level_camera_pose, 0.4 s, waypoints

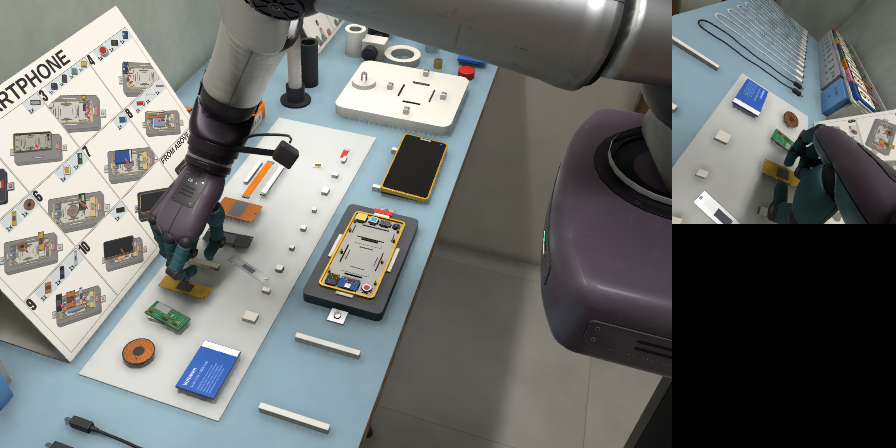R -178 638 630, -2 100 2, -50 1 -86, 11, tips 17 28 107, 18 66 107, 6 44 74, -10 40 66, -21 39 60. Camera 674, 0 66 75, 100 -1 0
R456659407498600502450501414011t500500500i500500500m500500500r500500500l500500500

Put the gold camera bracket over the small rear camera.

R448661408495600501466499406012
